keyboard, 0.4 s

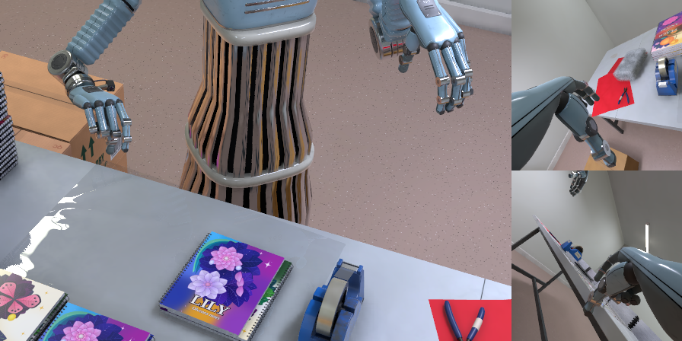R -231 1074 1341, 18 78 -60, 53 -59 -61, 30, tips 17 51 128, 16 126 127, 7 69 81, -10 63 72, -21 61 63. L 344 796 1205, 0 100 0, -42 0 91, 108, tips 16 -23 126, 25 -155 127, 7 -155 127, -11 -156 122, -28 -156 103. Camera 1089, 4 64 77, 100 -6 0

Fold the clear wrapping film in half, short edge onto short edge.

R> d7 f5 s37 k1 l1 x1
